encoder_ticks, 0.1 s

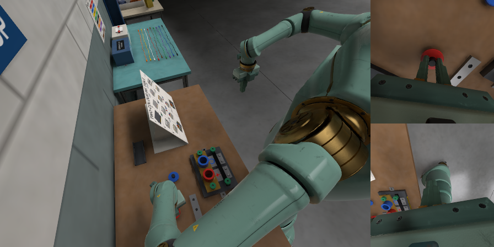R joints 80 41 -94 116 108 -101 127, 376 -156 233, 0 0 -100, -35 -94 0, 0. L joints 32 75 -79 98 79 -56 32, 276 452 31, 0 0 -100, -25 -97 0, 16. Torso joints 511. Base. Camera 56 500 806, 51 -41 -76, -71 -70 -10
2954,2519,983,3370,3277,900,3498,0,2417,2903,1151,3165,2950,1414,2409,16,511,0,0,2048

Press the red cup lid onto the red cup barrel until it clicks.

2954,2519,983,3370,3276,900,3498,0,2434,2935,1162,3240,2957,1364,2463,0,511,0,0,2048
